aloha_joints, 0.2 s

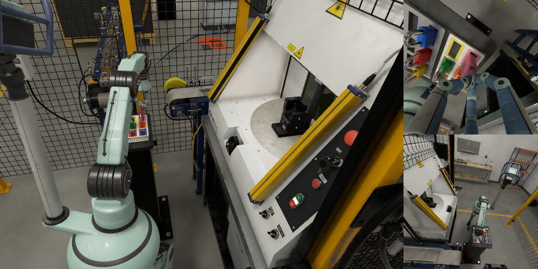R joints -12 45 51 1 86 76, 574 129 104, -19 0 -98, 42 -90 -9, 2, tips 0 -3 145, 9 7 145, -9 7 145. Torso joints 235. Base. Camera -564 -414 929, 75 14 -64, 20 -98 2
[-0.202, 0.779, 0.885, 0.011, 1.505, 1.327, 0.01, 0.000, -0.003, 0.145, 0.009, 0.007, 0.145, -0.009, 0.007, 0.145, 0.235, 0.000, 0.000, 0.000]

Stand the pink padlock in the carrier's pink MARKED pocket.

[-0.202, 0.778, 0.885, 0.011, 1.506, 1.326, 0.00, 0.000, 0.002, 0.142, 0.009, 0.005, 0.144, -0.009, 0.005, 0.144, 0.235, 0.000, 0.000, 0.000]
